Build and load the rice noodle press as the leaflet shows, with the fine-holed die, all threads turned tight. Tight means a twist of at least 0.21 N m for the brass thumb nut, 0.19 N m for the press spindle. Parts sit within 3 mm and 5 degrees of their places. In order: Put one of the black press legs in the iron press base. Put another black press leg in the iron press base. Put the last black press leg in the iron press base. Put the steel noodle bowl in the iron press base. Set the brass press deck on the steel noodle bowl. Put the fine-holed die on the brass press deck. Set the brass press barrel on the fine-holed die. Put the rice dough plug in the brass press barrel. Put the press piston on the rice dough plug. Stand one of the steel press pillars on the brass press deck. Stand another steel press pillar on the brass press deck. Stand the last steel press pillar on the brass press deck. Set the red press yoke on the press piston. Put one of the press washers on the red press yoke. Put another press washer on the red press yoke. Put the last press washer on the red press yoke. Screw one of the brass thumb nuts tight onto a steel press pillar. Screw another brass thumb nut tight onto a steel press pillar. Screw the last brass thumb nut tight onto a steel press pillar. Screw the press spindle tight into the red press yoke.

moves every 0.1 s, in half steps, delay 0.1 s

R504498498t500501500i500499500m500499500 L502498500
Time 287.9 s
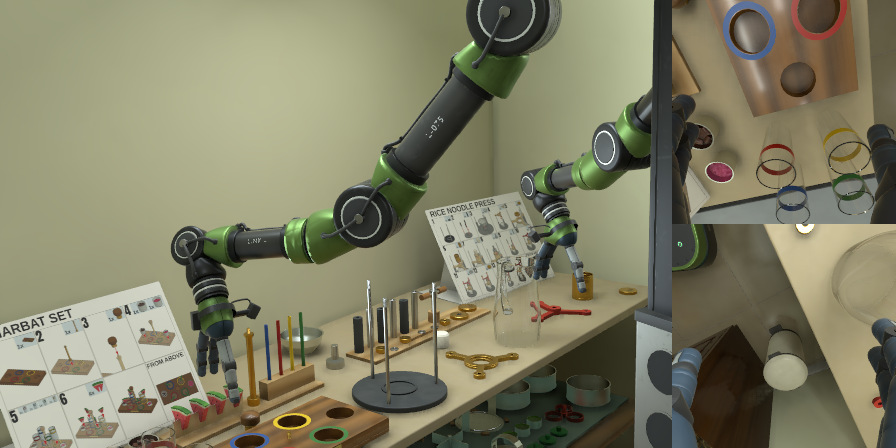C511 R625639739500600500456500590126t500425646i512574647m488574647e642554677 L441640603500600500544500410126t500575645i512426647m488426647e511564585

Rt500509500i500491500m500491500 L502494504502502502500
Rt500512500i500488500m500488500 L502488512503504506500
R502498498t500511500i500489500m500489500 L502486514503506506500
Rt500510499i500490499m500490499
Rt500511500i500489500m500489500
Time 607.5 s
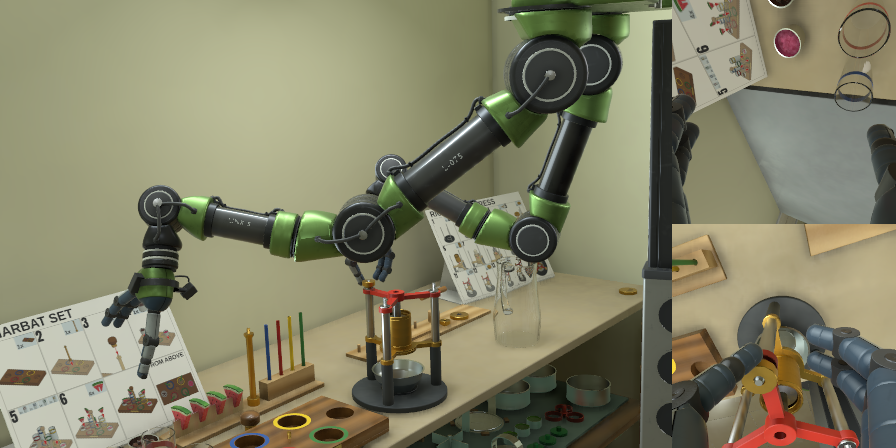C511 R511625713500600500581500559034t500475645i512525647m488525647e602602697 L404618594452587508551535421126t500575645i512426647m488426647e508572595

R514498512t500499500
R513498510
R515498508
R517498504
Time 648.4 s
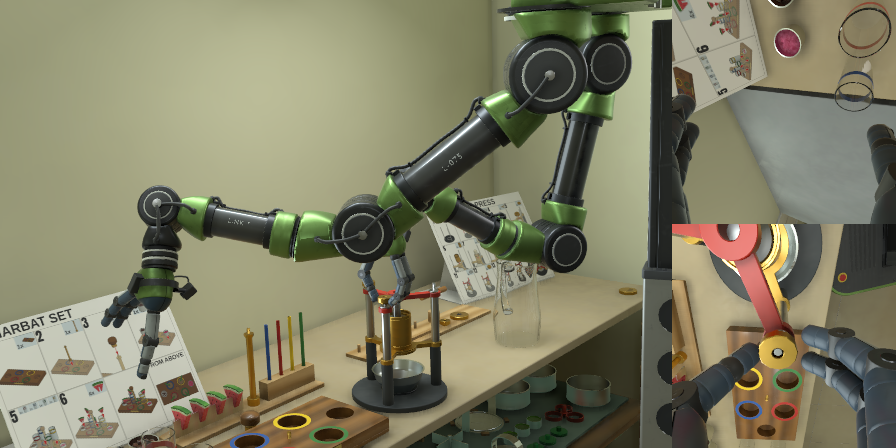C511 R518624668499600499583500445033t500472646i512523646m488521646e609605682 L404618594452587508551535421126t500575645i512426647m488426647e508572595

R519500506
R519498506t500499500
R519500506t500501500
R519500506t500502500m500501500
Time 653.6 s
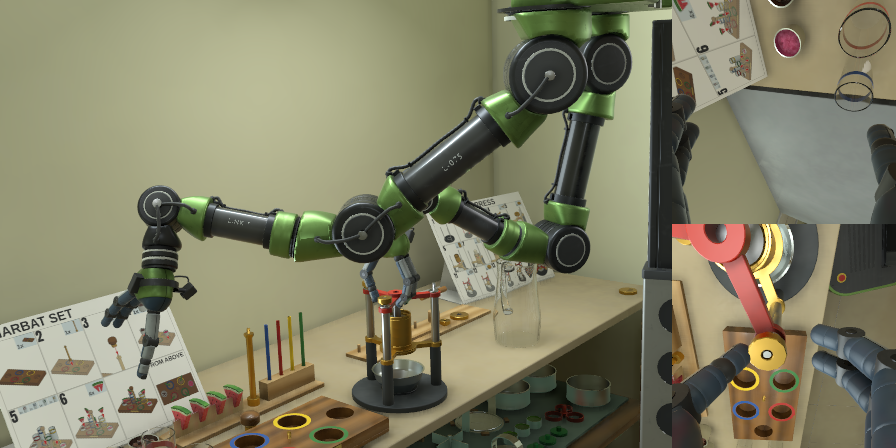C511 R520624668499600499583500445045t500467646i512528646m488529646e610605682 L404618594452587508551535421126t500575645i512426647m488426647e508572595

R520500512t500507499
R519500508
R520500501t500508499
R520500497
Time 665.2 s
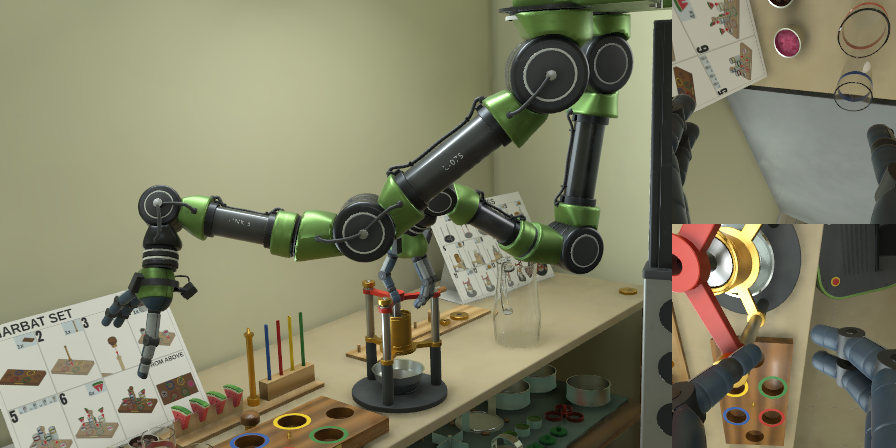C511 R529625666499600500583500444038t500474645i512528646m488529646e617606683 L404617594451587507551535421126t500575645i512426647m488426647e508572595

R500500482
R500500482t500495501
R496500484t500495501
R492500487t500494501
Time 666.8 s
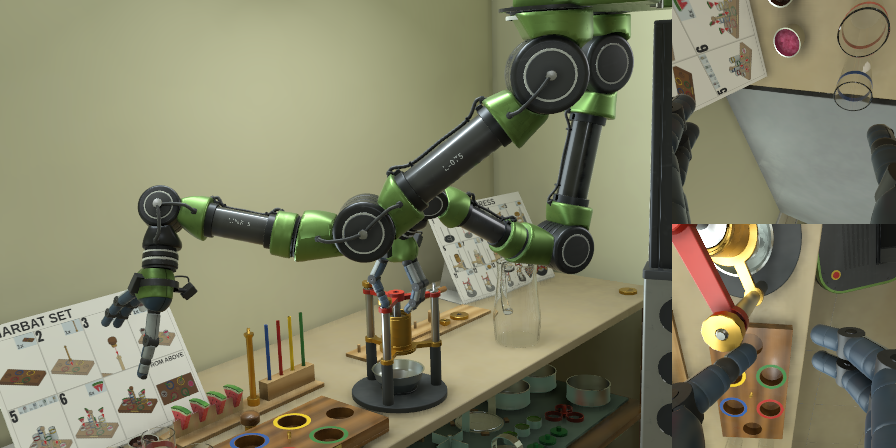C511 R523625659500600500583500445042t500470646i512528646m488529646e611605680 L404618594451587508551535422126t500575645i512426647m488426647e508572595

R489498511
R492498513
R494498515t500498500
R496498515t500499500
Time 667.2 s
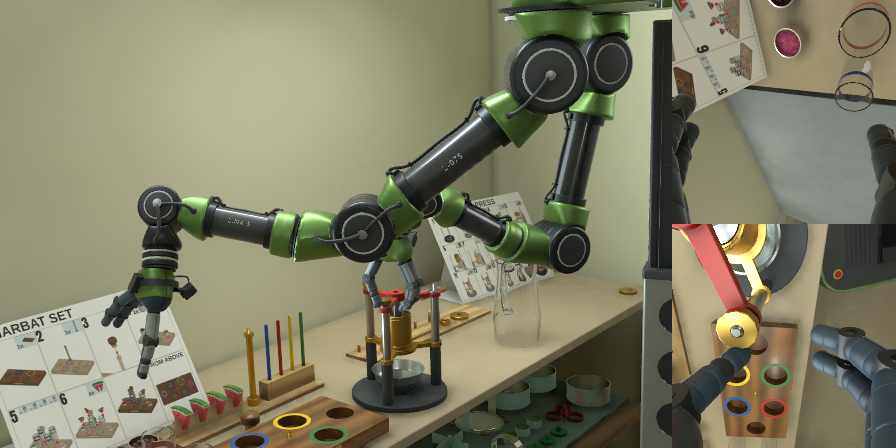C511 R521625661500600499583500445047t500465646i512528646m488529646e609605680 L404618594452587508551535421126t500575645i512426647m488426647e508572596

R496498517t500501500
R496500517
R496500517t500502499
R500500516t500502499
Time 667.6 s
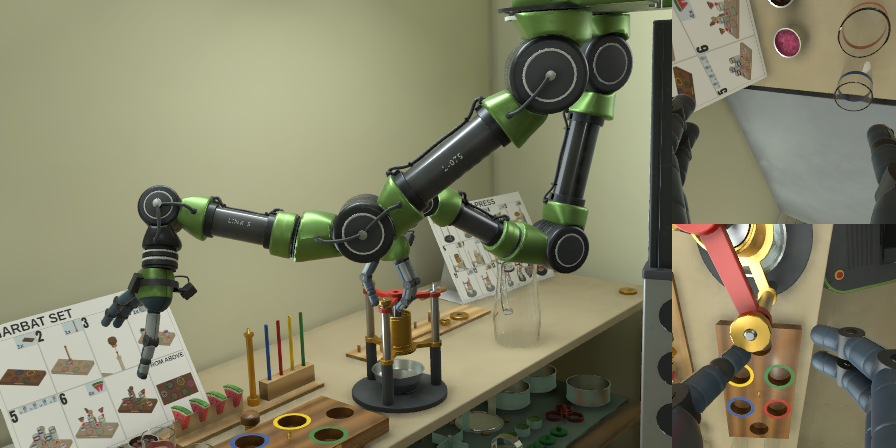C511 R519625663500600499583500445046t500465646i512528646m488529646e609604681 L404618594452587508551535422126t500575645i512426647m488426647e508572595

R504498518t500503499
R508498517
R510498517t500503500
R512498517
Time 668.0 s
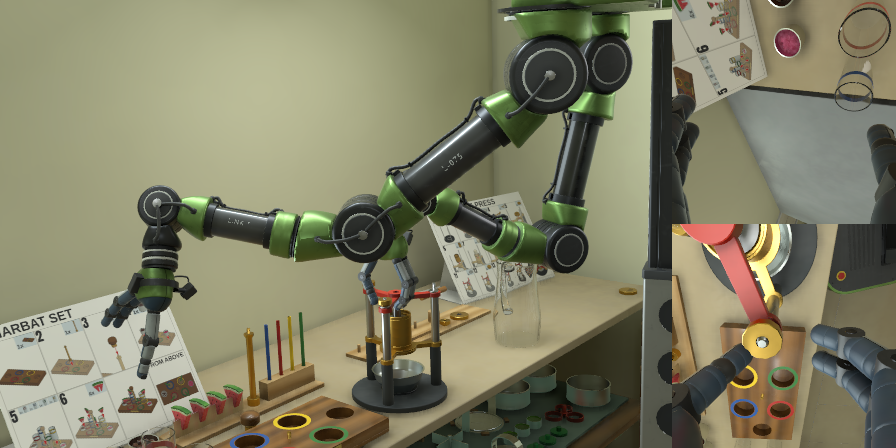C511 R519625665500600499583500445045t500467646i512528646m488529646e609605681 L404618594452587508551535421126t500575645i512426647m488426647e508572595

R512498517t500504500
R512500515
R514500512t500506499
R517500508
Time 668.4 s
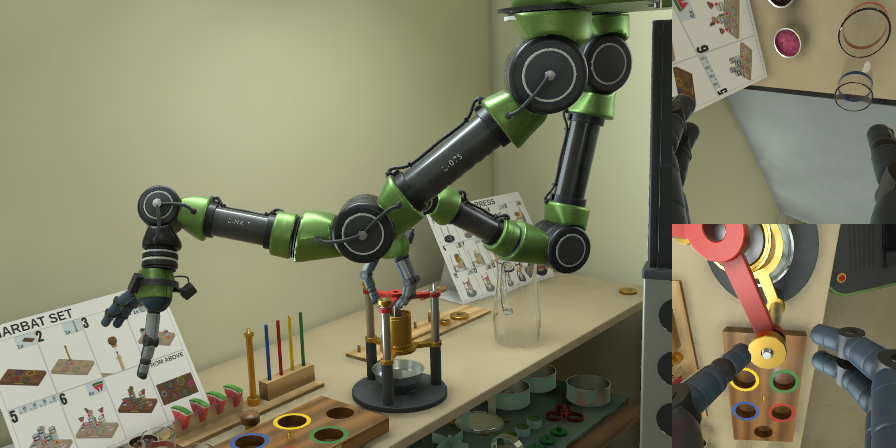C511 R520625668499600499583500445045t500467646i512528646m488529646e610605682 L404618594452587508551535421126t500575645i512426647m488426647e508572595

R519498508t500506499
R521498505
R521500505t500507499
R521500503t500508498
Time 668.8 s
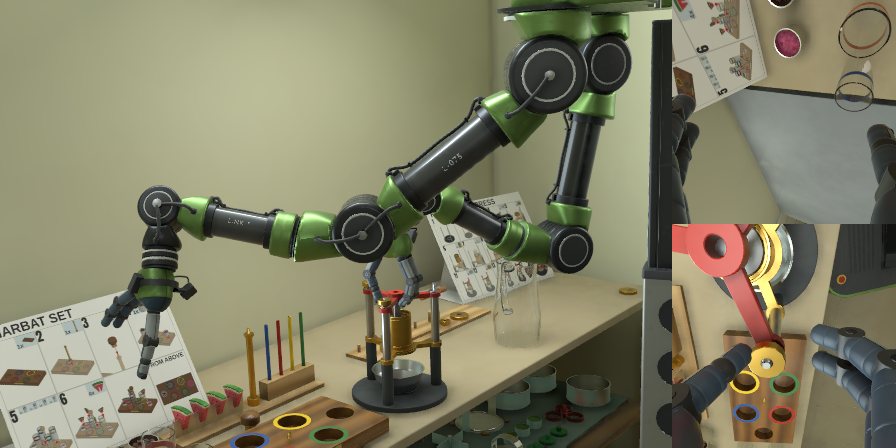C511 R522625669499600500583500444045t500467646i512528646m488529646e612605683 L404618594452587507551535421126t500575645i512426647m488426647e508572595

R520498501
R520498497t500509498
R521498493
R521500489
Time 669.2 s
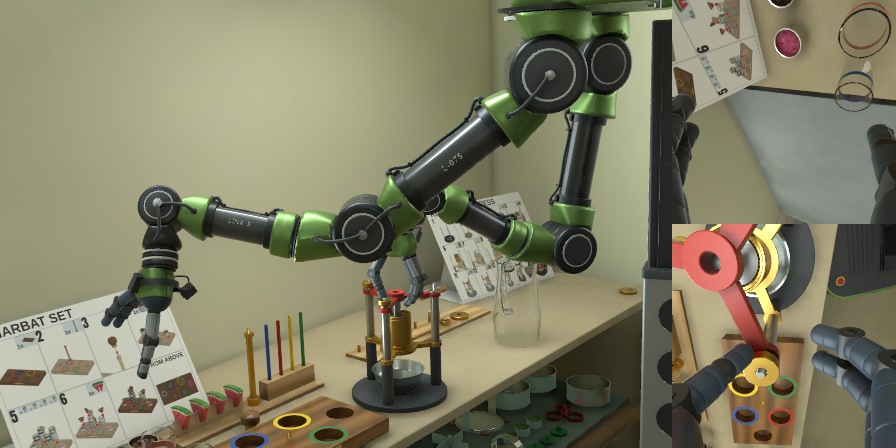C511 R524625670499600500583500444044t500468645i512528646m488529646e614606683 L404618594452587507551535421126t500575645i512426647m488426647e508572595

R521500487
R518500486t500510498
R502498500500500500500
R496498501
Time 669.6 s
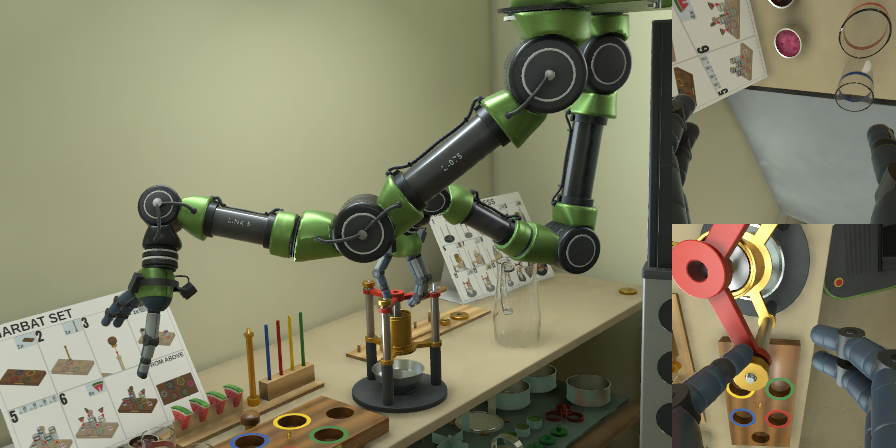C511 R526625669499600500583500444045t500467645i512528646m488529646e616606684 L404618594452587507551535421126t500575645i512426647m488426647e508572595

Rt500511498
Rt500507499
hold
Rt500504500
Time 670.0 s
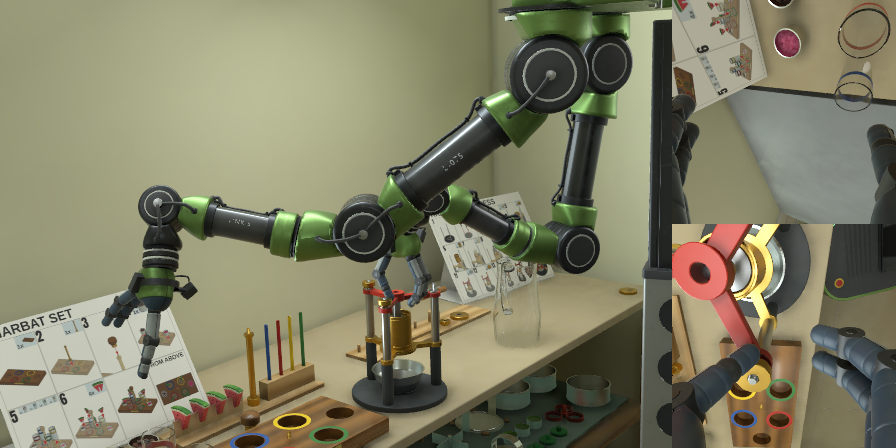C511 R526625670500600500582500443039t500473645i512528646m488529646e615606684 L404617594451587507551535421126t500575645i512426647m488426647e508572595

R501498494498496500500t500505500i500498500m500498500
R504498498498486500500t500502500i500499500
R507496507498472500500t500505499i500496500m500496500
R500498512498462500500t500509498i500494499m500493499
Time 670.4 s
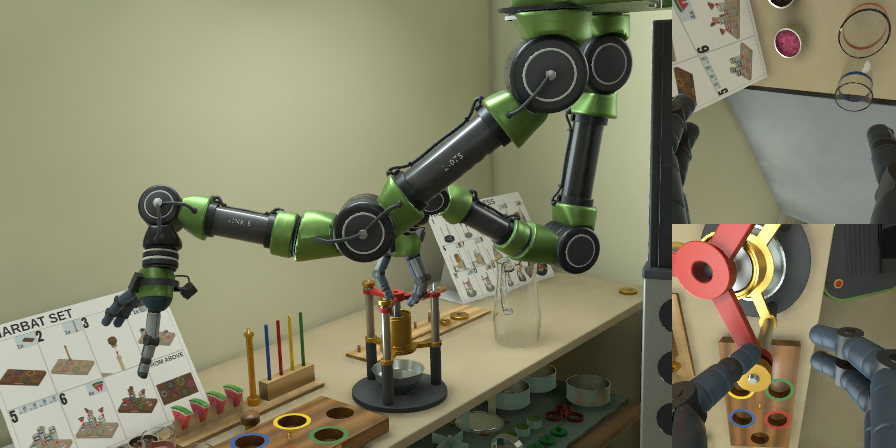C511 R526625670500600500584500446038t500473645i512527646m488528646e615606684 L404617594451587507551535421126t500575645i512426647m488426647e508572595

R488498514500458500500i500494499
R475498509500458502500t500497501i500500501m500500501
R468498504500460502500m500503501
R463498497498460502500t500490502i500503501
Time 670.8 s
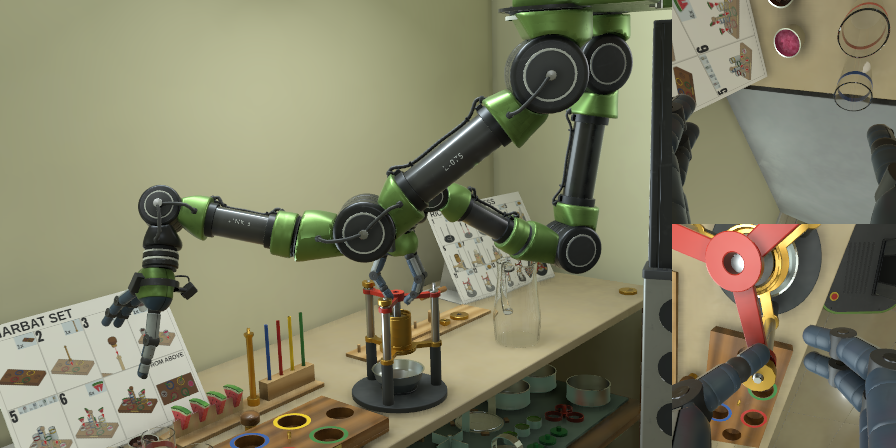C511 R524625672500600500594500466027t500480644i512523646m488523646e616606685 L404617594451587507551535421126t500575645i512426647m488426647e508572595

R460498489498460502500t500490502
R465498476498458502500t500491502
R474500469500460500500t500495501
R487500473500470500500t500501500
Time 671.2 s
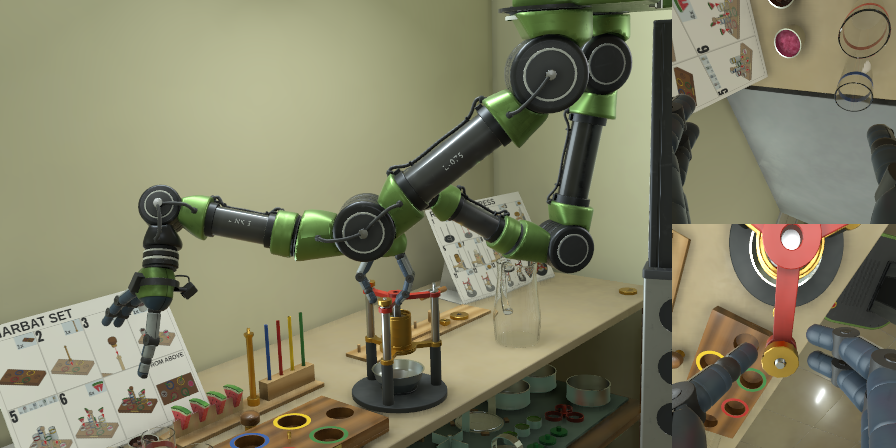C511 R518625671500600499599500488039t500470646i512525647m488525647e613605685 L404618594452587507551535421126t500575645i512426647m488426647e508572595

Rt500503499
Rt500504499
R504498501
hold
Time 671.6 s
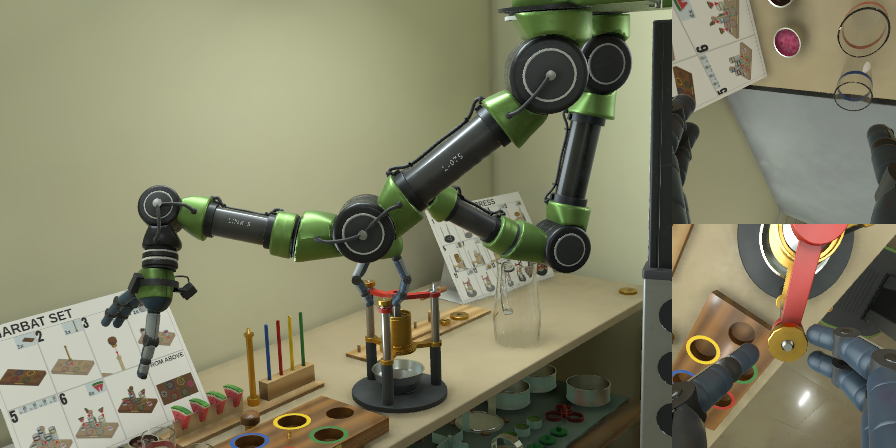C511 R516625668500600500600500498036t500472646i512525647m488526647e611605684 L404617594451587508551535421126t500575645i512426647m488426647e508572595

hold
Rt500505500i500495500m500495500
hold
Rt500505500i500495500m500495500
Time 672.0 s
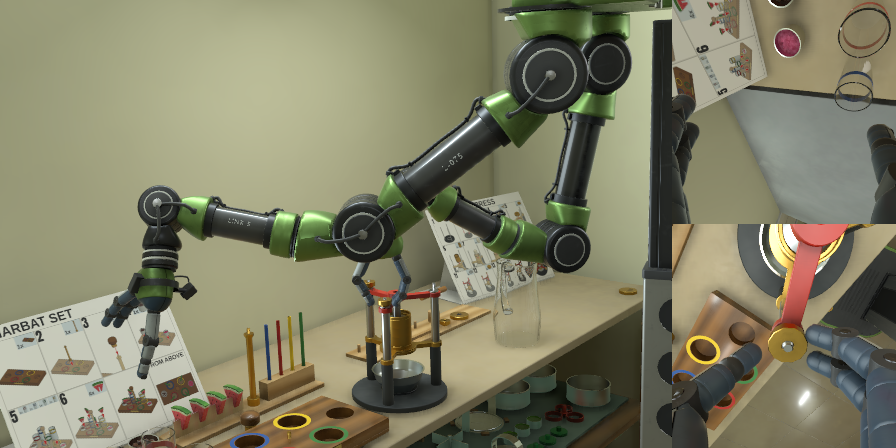C511 R516625668500600499600500498031t500475646i512524647m488524647e611605684 L404618594452587508551535421126t500575645i512426647m488426647e508572595

Rt500505500i500500499m500494500
Rt500505500m500495500
Rt500505500m500494500
Rt500505500m500494500
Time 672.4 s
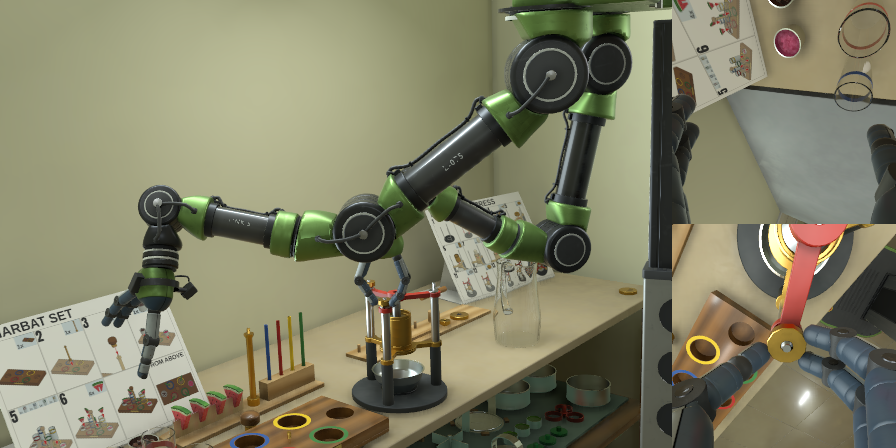C511 R516625668500600499600500498022t500481646i512523646m488517647e611605684 L404618594451587507551535421126t500575645i512426647m488426647e508572595

Rt500502499i500499500m500498499
Rt500511495i500491498m500491496
Rt500519490i500484495m500484493
Rt500524487i500480493m500480491
Rt500524488i500480493
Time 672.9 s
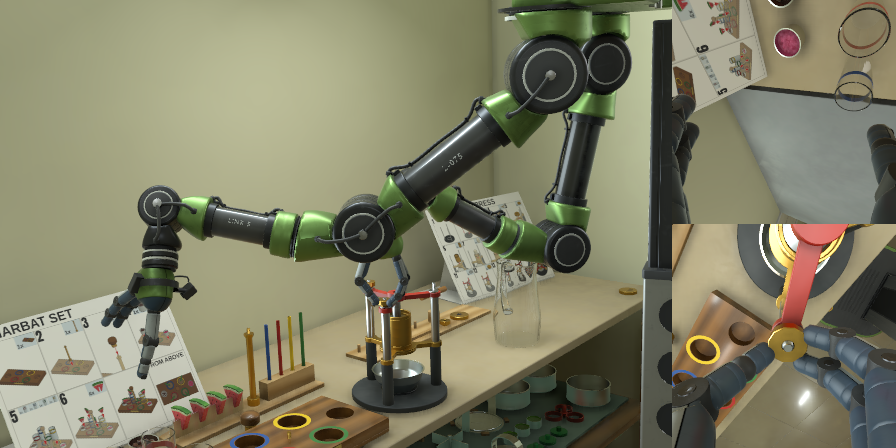C511 R516625668500600499600500498016t500485644i512522646m488512645e611605684 L404618594452587508551535421126t500575645i512426647m488426647e508572595

Rt500524488i500478492
Rm500487494
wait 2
R504496503500514502500
R504496503500530502500
R504496503500544502500
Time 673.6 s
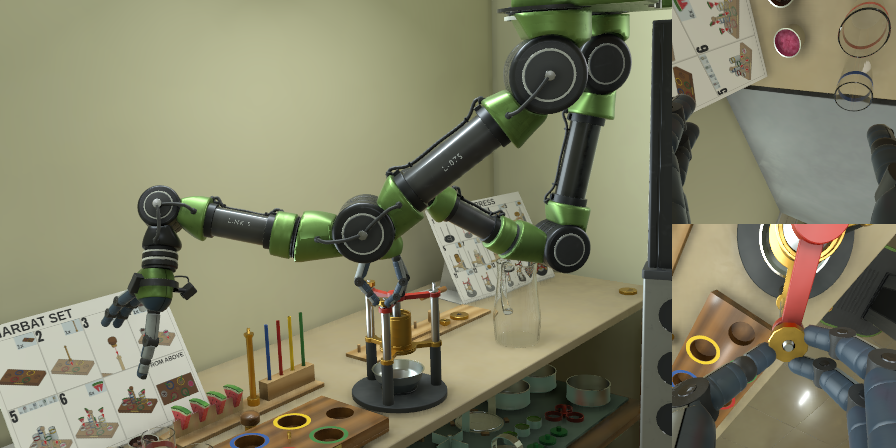C511 R516625668500600499600500497014t500485644i512522646m488510645e611605684 L404618594452587508551535421126t500575645i512426647m488426647e508572595

R504496503500548500500
R506496503500550500500
R506496503500550500500
R506496503500550500500
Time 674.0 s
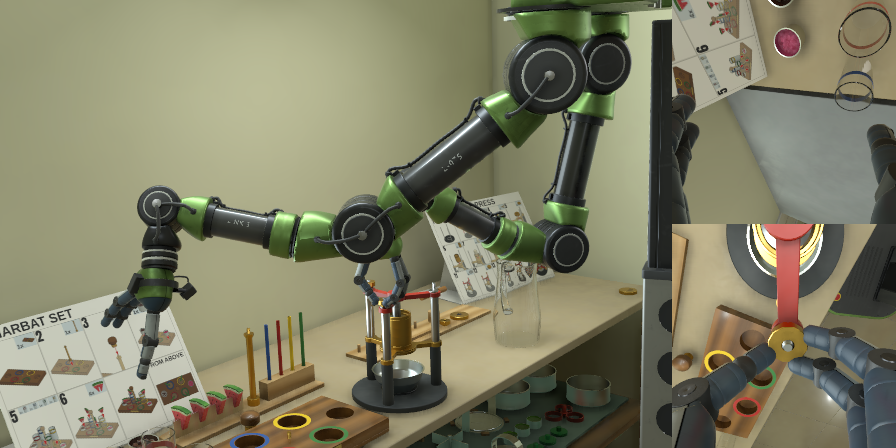C511 R516625668500600499596500473014t500485644i512522646m488510645e610605683 L404618594452587508551535421126t500575645i512426647m488426647e508572595

R508496501500550500500t500524487i500478491m500489495
R508496501500552500500
R508496501500552500500
R508496501500552500500
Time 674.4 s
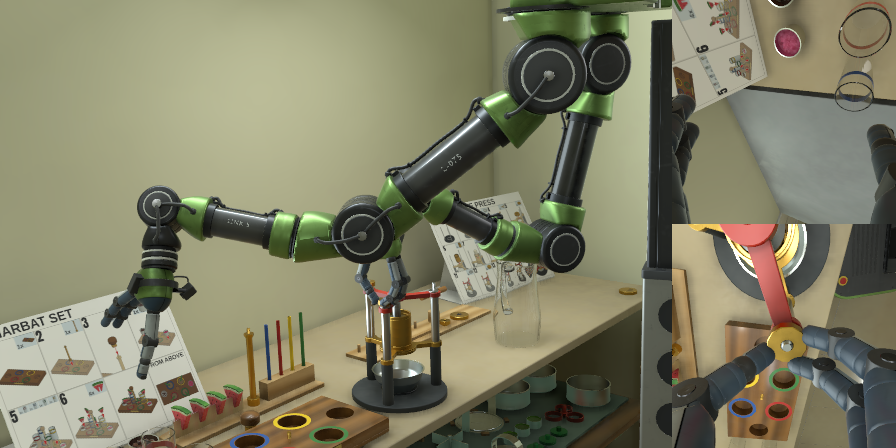C511 R516625668500600499585500447014t500484644i512521646m488509644e607604682 L404618594452587507551535421126t500575645i512426647m488426647e508572595

R510496499500550500500
R510496499500540500500
R510496499500530500500
R510496499500522498500
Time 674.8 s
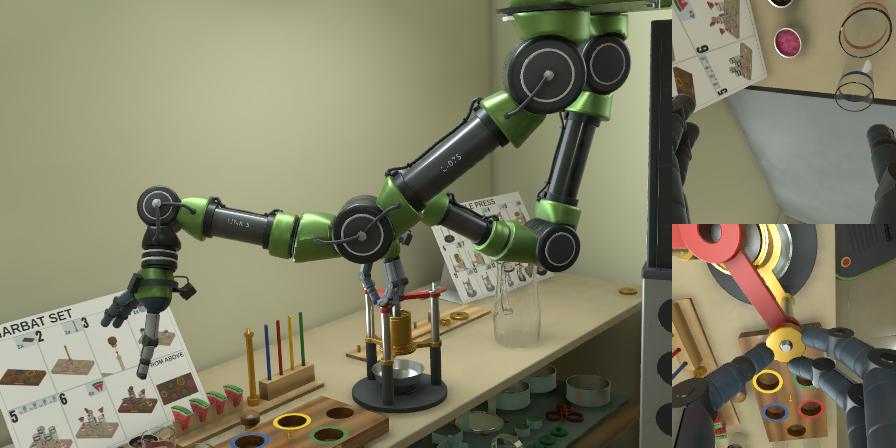C511 R516625669499600499568500427014t500484644i512520645m488509644e604603680 L404618594452587507551535421126t500575645i512426647m488426647e508572595

R510496499500520498500
R510496499500520498500
R510496497500518500500i500480492m500490496
R512496496500518500500
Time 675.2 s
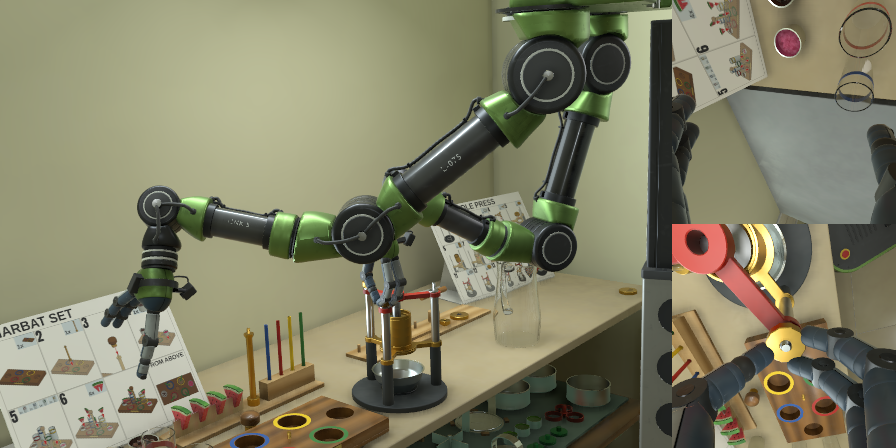C511 R516625669500600499559500420014t500484644i512520645m488509644e603603679 L404618594452587507551535421126t500575645i512426647m488426647e508572595

R512496496500518500500
R512496496500518498500
R512496496500518498500
R512496496500518498500
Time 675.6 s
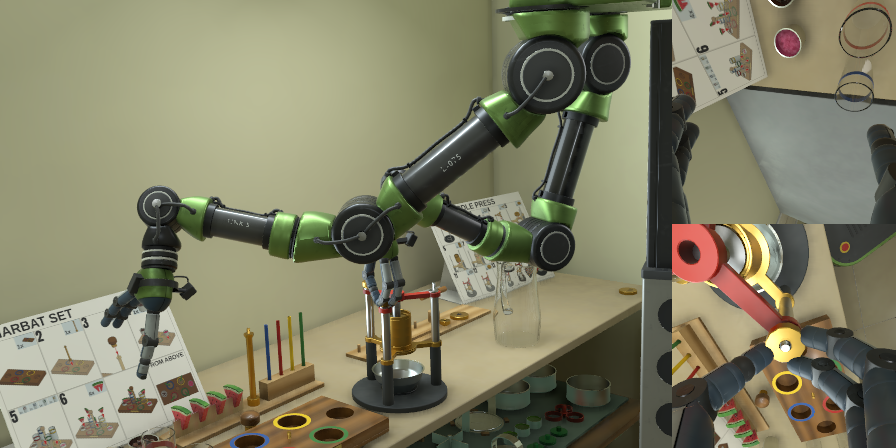C511 R516625669499600500552500414014t500484644i512520645m488509645e602602679 L404618594452587507551535421126t500575645i512426647m488426647e508572595

R512496496500518500500
R512496496500518500500
R512496496500518500500m500491496
R506498499500498500500
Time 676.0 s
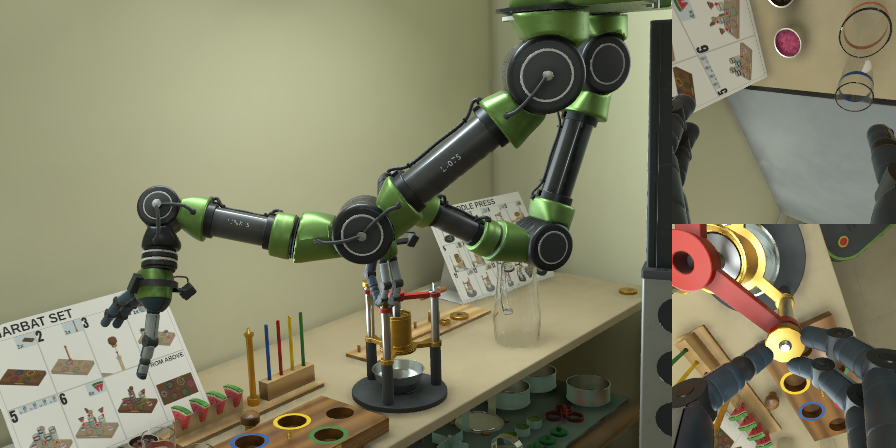C511 R516625669499600500544500410014t500483644i512520645m488509645e600602678 L404618594452587507551535421126t500575645i512426647m488426647e508572595

hold
hold
hold
hold
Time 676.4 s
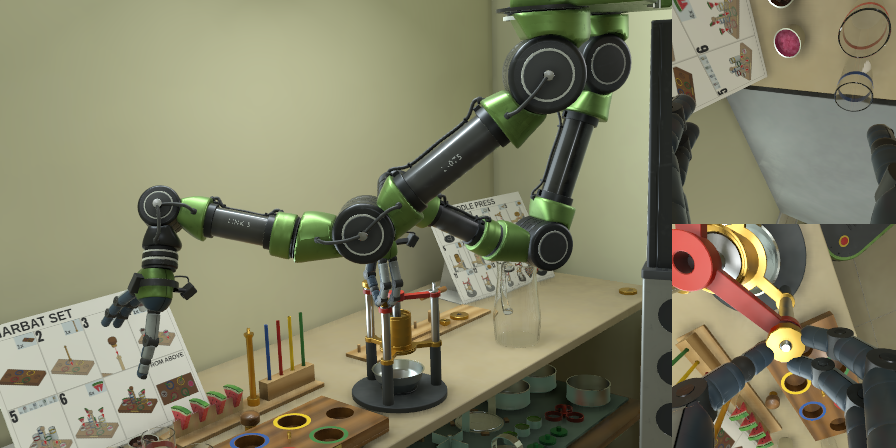C511 R515625669499600500545500411014t500484644i512520645m488509645e600602678 L404618594452587507551535421126t500575645i512426647m488426647e508572595

R504498501500500500500
hold
R504498499t500526487i500479491m500492497
R504498499
R504498501
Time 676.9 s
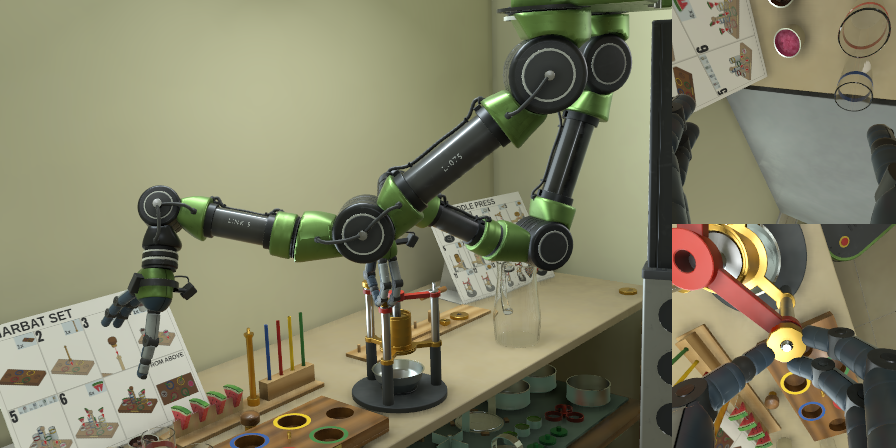C511 R515625669499600500545500411014t500484644i512521645m488509645e600602678 L404618594452587508551535421126t500575645i512426647m488426647e508572595

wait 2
R504498499
Rt500523489
Rt500511495i500489496m500496498
Rt500499500i500500501m500501500
Rt500498500i500501500m500502500
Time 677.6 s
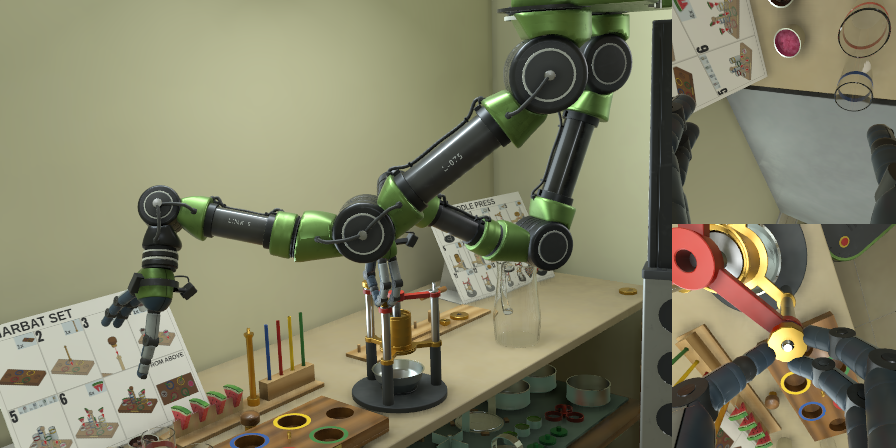C511 R515625669499600500545500411015t500484644i512522645m488510645e600602678 L404618594452587507551535421126t500575645i512426647m488426647e508572595

Rt500498500i500503500m500503500
Rt500497500i500504500m500504500
Rt500494500i500506500m500513501
Rt500492501m500515502
Rt500494501i500501500m500512501
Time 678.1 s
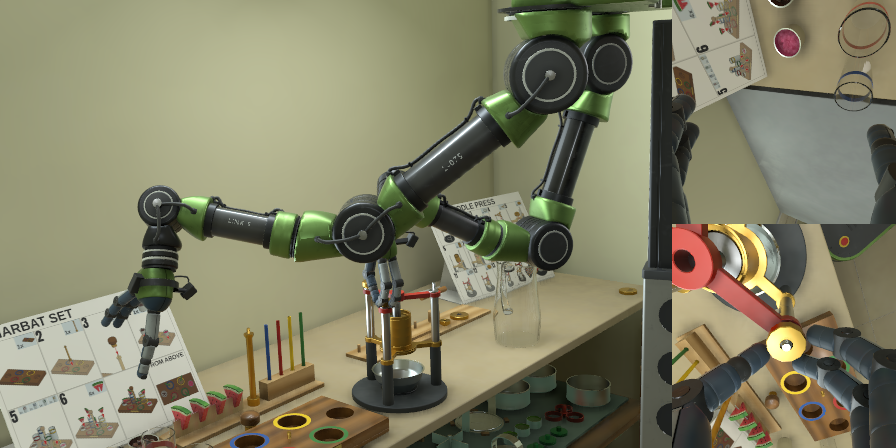C511 R515625669499600500545500411024t500480644i512526646m488515645e600602678 L404618594452587508551535421126t500575645i512426647m488426647e508572595

Rt500497501i500497501m500505501
hold
R504490499m500499500
R506476499
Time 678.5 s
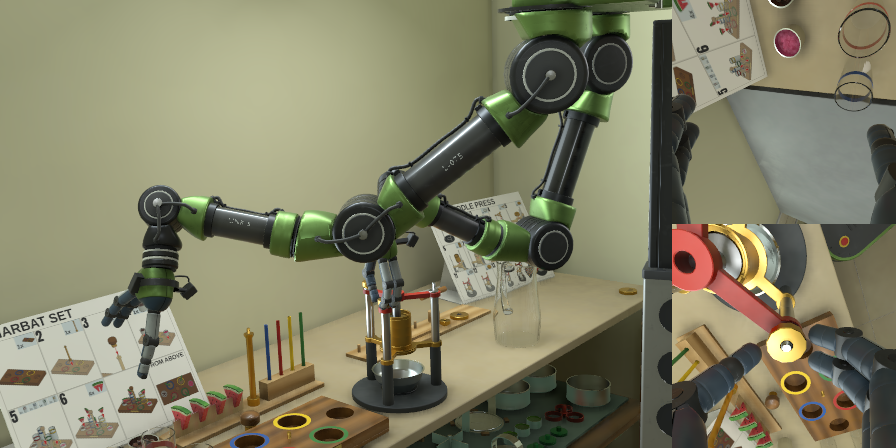C511 R515625669499600500545500411035t500474645i512526647m488526647e600602678 L404618594452587508551535421126t500575645i512426647m488426647e508572595

R505456505500504500500
R502442518500512500500
R498442549498522500500
R497452587498530500500
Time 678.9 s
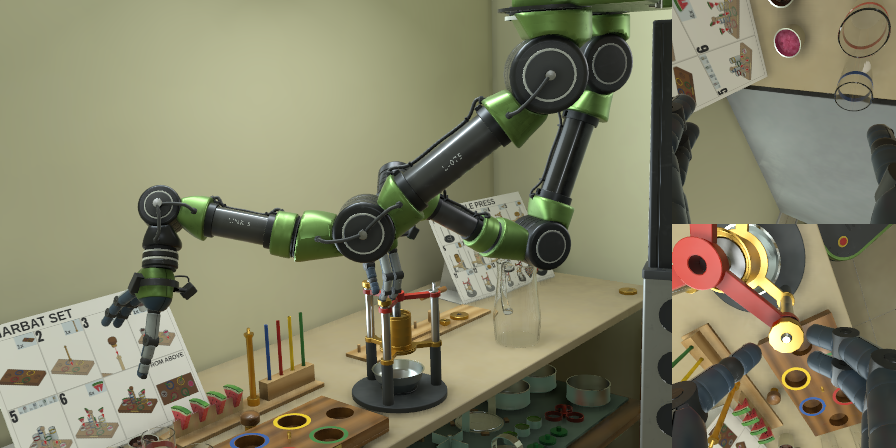C511 R516620670499600500543500410035t500474645i512525647m488525647e598601678 L404617594451587508551535421126t500575645i512426647m488426647e508572595

R500470625498538500500
R503484653500542500500
R511496666500544500500
R518504671500542500500
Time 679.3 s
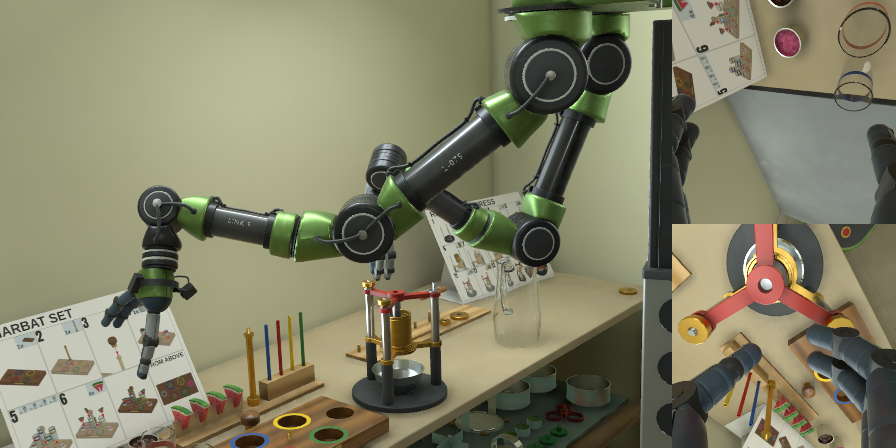C511 R515614687499600499525499403034t500474645i512525647m488525646e595600682 L404618594452587508551535421126t500575645i512426647m488426647e508572595

R528510670500542500500
R536514671500542500500
R542518668500542500500
R550520667500542500500
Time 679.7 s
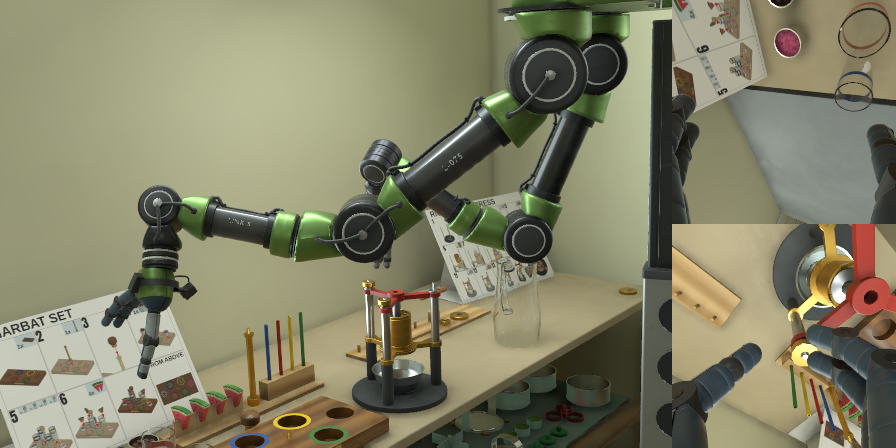C511 R518615714499600498501498400034t500474645i512525647m488525646e595601691 L404618594452587508551535421126t500575645i512426647m488426647e508572595

R555524664500542500500
R563528661500542500500
R569532659500542500500
R574536654500542500500
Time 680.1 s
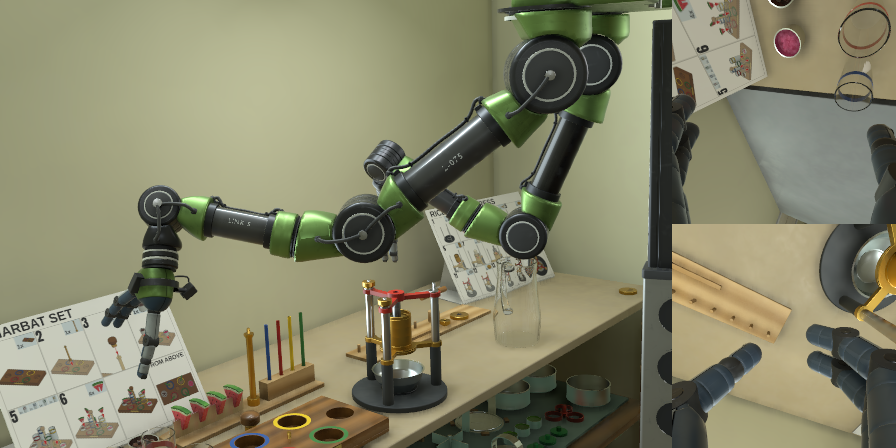C511 R526619741499600497478497403034t500474645i512525647m488525646e597601699 L404618594452587508551535421126t500575645i512426647m488426647e508572595

R580542649502540500500
R585550642502540500500
R590562636500540500500
R593572627500540500500
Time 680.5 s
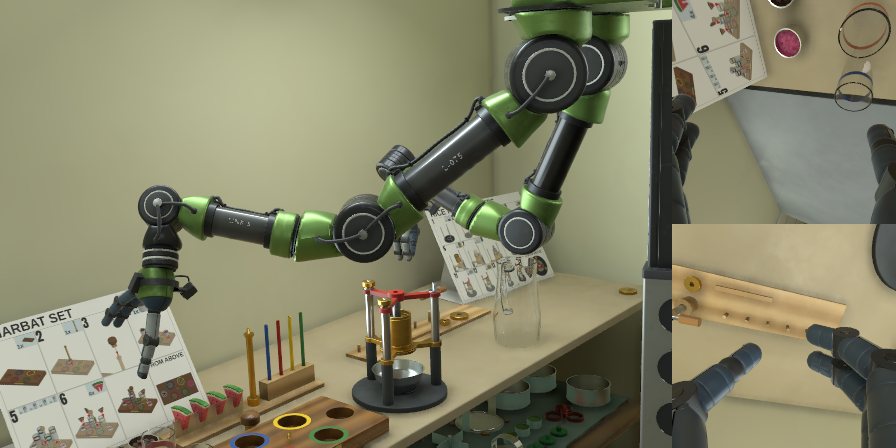C511 R538625766498600497456497410034t500474645i512525647m488525646e599600707 L404617594451587508551535421126t500575645i512426647m488426647e508572595

R592588617500538500500
R590602605502536500500
R582616588502532500500
R569628570502530500500
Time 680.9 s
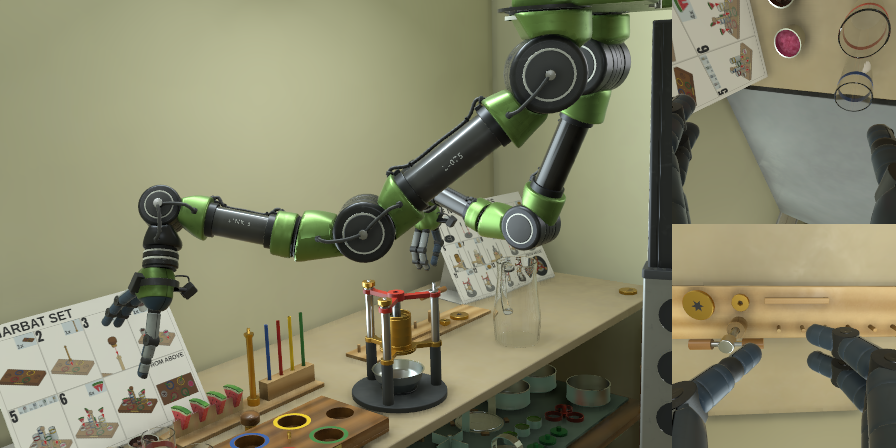C511 R553639786497600497437496422034t500474645i512525647m488525646e603600714 L404617594451587507551535421126t500575645i512426647m488426647e508572595

R551628548500524500500
R534620528500518500500
R518598514
R510576503502506500500
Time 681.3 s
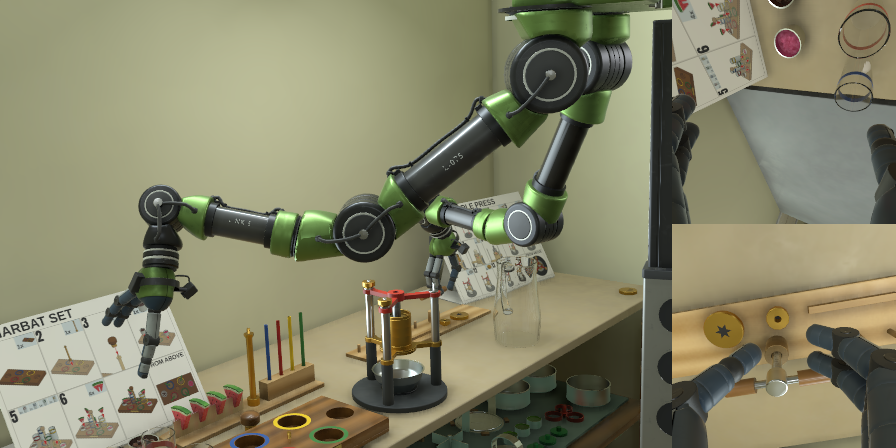C511 R562659796497600497426496432034t500474645i512525647m488525646e605599718 L404617594451587507551535421126t500575645i512426647m488426647e508572595

R504548499
hold
R502508500
hold
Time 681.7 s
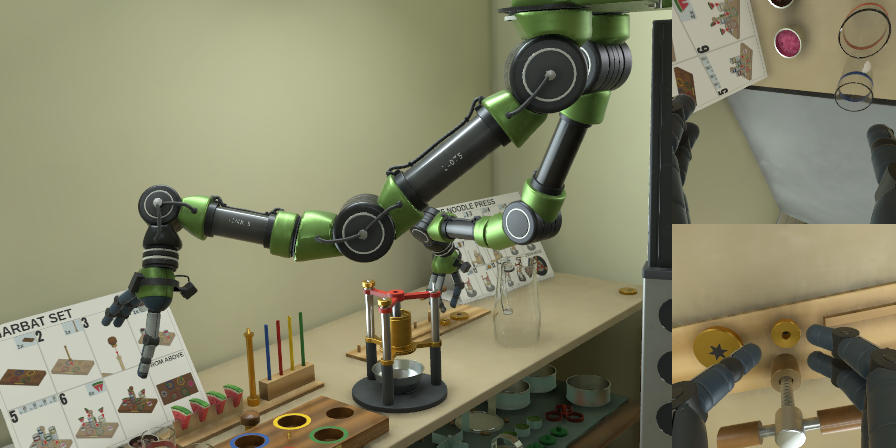C511 R564669796497600497425496434034t500474645i512525647m488525646e605598719 L404617594451587507551535421126t500575645i512426647m488426647e508572595

R502500500
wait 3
R502498498
R500498498
hold
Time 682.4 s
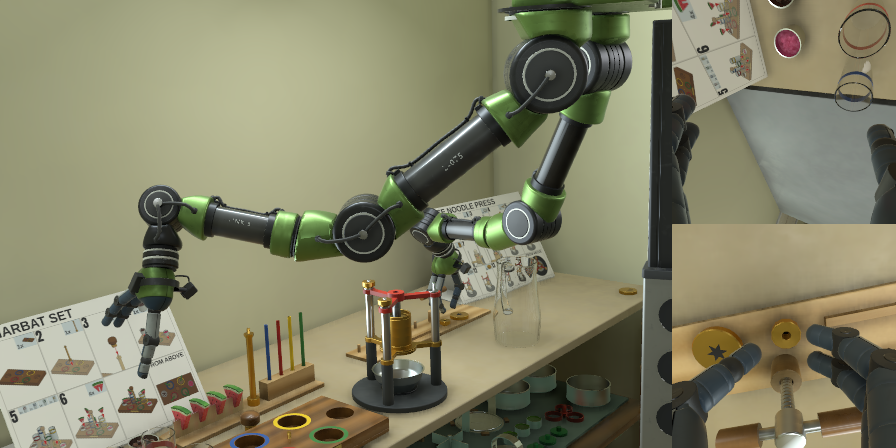C511 R564670797497600498425496434034t500474645i512525647m488525646e605598719 L404617594451587507551535421126t500575645i512426647m488426647e508572595

hold
hold
R500514500
R498528502
R496542502
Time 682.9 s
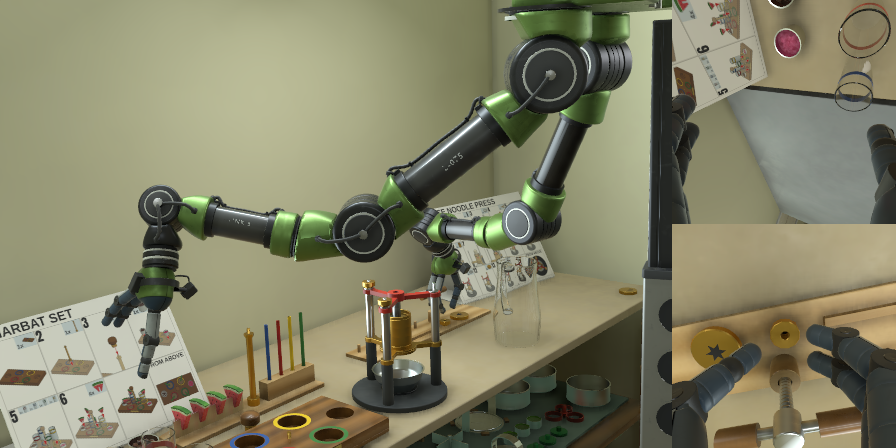C511 R563670796497600498425496434034t500474645i512525647m488525646e604598719 L404617594451587507551535421126t500575645i512426647m488426647e508572595

R498544502
R500540500
R502532498500500500500
hold
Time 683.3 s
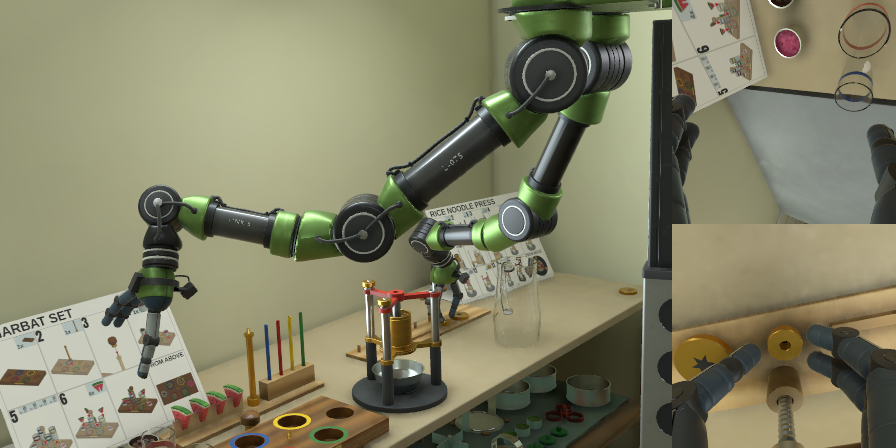C511 R563677797497600497425496434034t500474645i512525647m488525646e603597721 L404617594451587507551535421126t500575645i512426647m488426647e508572595

hold
R502502500
hold
hold
hold
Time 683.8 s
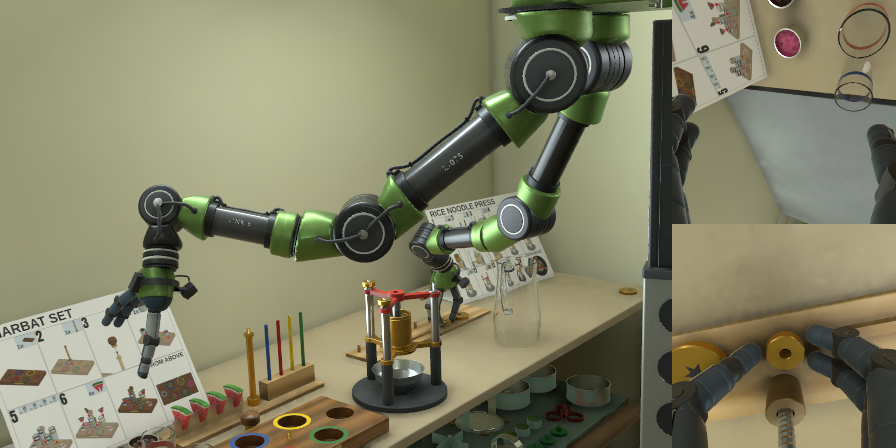C511 R563680797498600498425497434034t500474645i512525647m488525646e602596722 L404617594451587507551535421126t500575645i512426647m488426647e508572595

Rt500504500i500494500m500495500
hold
Rt500505500i500494500m500495500
Rt500505500i500494500m500495500
Rt500505500i500494500m500495500
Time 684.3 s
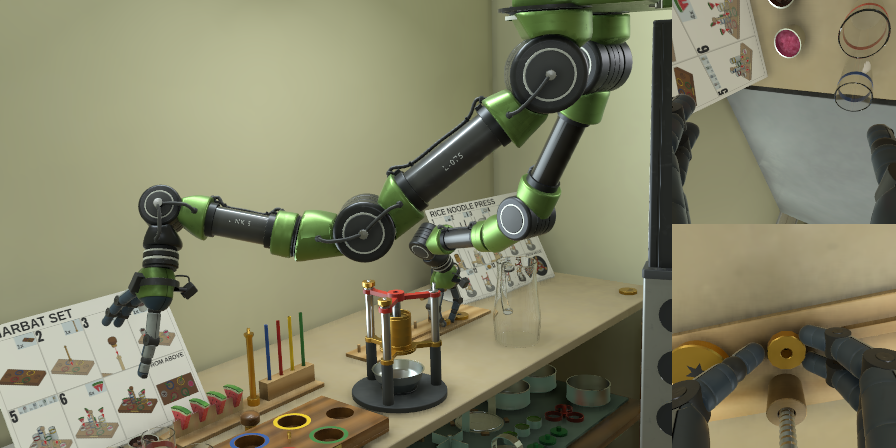C511 R563679797498600498425497434026t500477646i512520647m488521647e602596722 L404617594451587507551535421126t500575645i512426647m488426647e508572595

Rt500505500i500494500m500495500
Rt500503499i500498499m500499499
Rt500506498i500497498m500497499
Rt500510496i500495497m500495498
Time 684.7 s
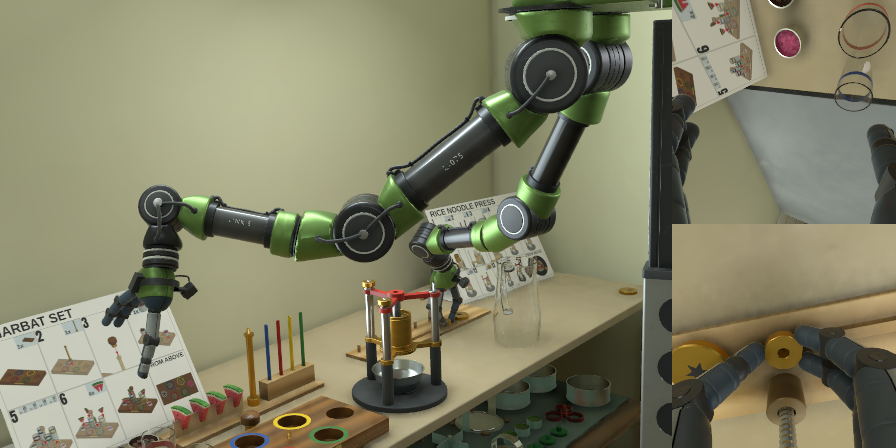C511 R563679797498600498425497434023t500477646i512517647m488518647e602596722 L404617594451587507551535421126t500575645i512426647m488426647e508572595

Ri500494498
Ri500493498m500494498
Rm500493498
Rt500508498
hold
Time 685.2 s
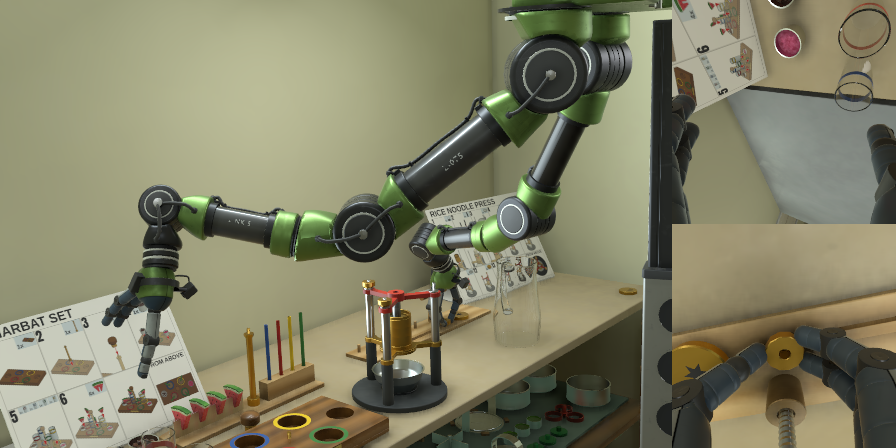C511 R563680797498600498425497434021t500479645i512516647m488518646e602596722 L404617594451587507551535421126t500575645i512426647m488426647e508572595

hold
R502486498
R502472498
R499454490500490500500
R497442476500480500500
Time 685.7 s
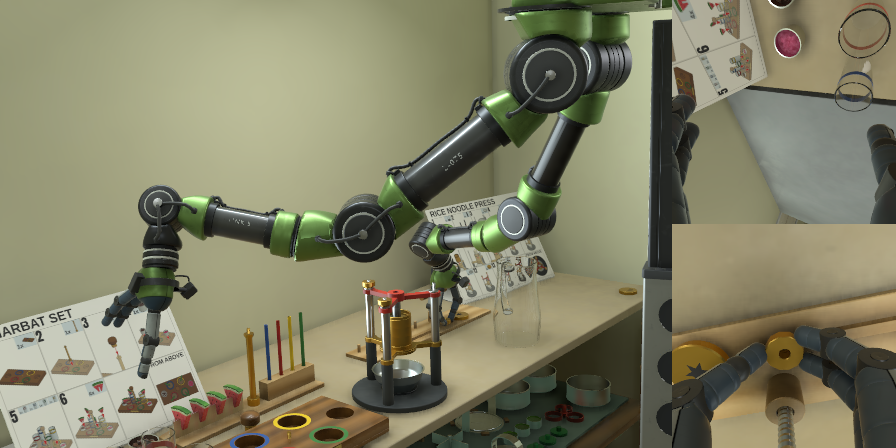C511 R563678797498600497425496434021t500479645i512516647m488518646e602597721 L404617594451587507551535421126t500575645i512426647m488426647e508572595

R491430449500466500500
R488420421500458500500
R482408393500448500500
R480398374500444500500
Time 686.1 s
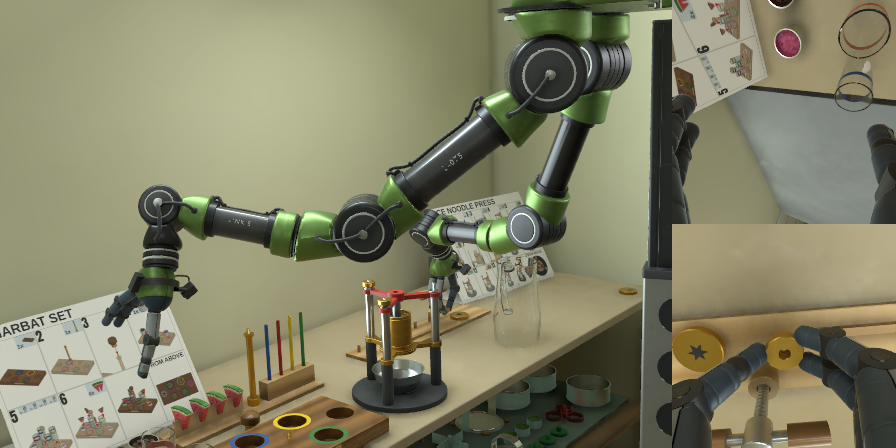C511 R561668790498600497435497424021t500479645i512516647m488518646e607601713 L404617594451587507551535421126t500575645i512426647m488426647e508572595

R478394362498440500500
R475392354498440500500
R475394352498440500500
R475396350498440500500
